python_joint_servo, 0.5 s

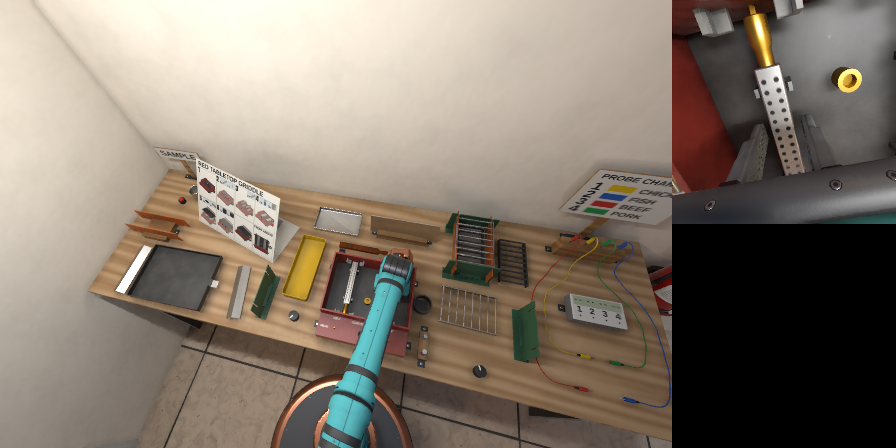R joints 2 -9 115 0 75 -8, 551 -13 905, -1 0 -100, -11 99 0, 37. Base. Camera 200 -20 1957, 46 23 -86, 35 -94 -7
arm.servo_j([0.027, -0.161, 2.004, 0.004, 1.303, -0.142])
arm.gripper.move(0.037)
base.move(0.000, 0.000, 0.000)

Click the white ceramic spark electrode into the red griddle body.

arm.servo_j([0.072, -0.197, 1.908, 0.004, 1.435, -0.072])
